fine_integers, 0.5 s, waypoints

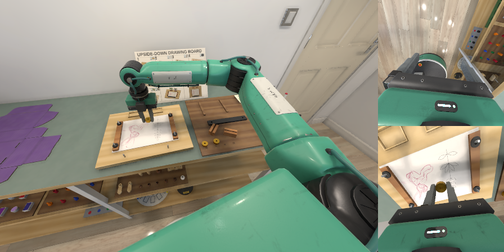R 594 -25 92, -1 -1 -100, -28 -96 1, 27. L 200 603 44, 0 -1 -100, 98 -19 0, 110. Base. Head -23 46. Camera 127 -30 486, 64 -28 -72, -39 -92 0
59423,-2481,9198,31031,-4425,-155,2749,19979,60279,4368,24148,19939,-138,11000,0,0,0,-4039,7972

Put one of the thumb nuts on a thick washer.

66014,8019,9089,31030,4893,-90,0,19966,60281,4362,24153,19946,-128,11000,0,-3,-3,-4031,7972
